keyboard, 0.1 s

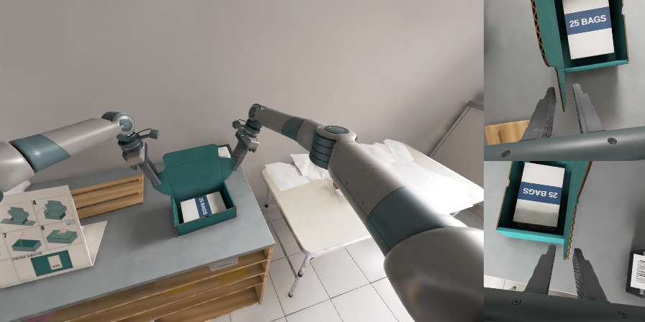R -39 559 664, -42 89 -16, -36 0 93, 30. L -339 533 547, 16 98 6, 36 0 -93, 30. Base. Camera 720, 0 63 78, 100 0 0

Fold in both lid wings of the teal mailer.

R> w1 x30 L> x30
